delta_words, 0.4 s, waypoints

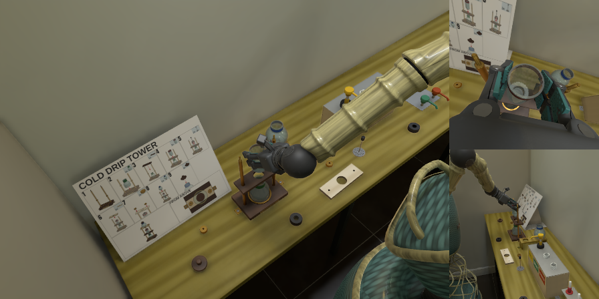R 12 875 689, -44 64 64, 82 0 57, 53. Camera 1885, -8 77 63, 99 10 0

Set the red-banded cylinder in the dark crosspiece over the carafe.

R left 1 down 1 away 2 tipaway 0 close 8
